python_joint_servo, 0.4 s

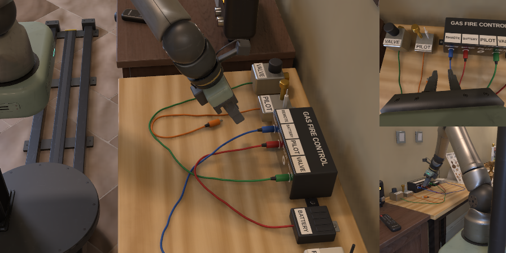R joints 24 33 -18 97 51 41 96, 573 -305 79, 48 8 -87, 18 -98 1, 26. Torso joints 417. Base. Camera 402 -1149 838, 7 73 -68, 100 -9 0
arm.servo_j([0.415, 0.571, -0.317, 1.701, 0.884, 0.722, 1.670])
arm.gripper.move(0.026)
torso.move(0.417)
base.move(0.000, 0.000, 0.000)

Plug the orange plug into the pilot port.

arm.servo_j([0.488, 0.475, -0.277, 1.880, 0.888, 0.748, 1.429])
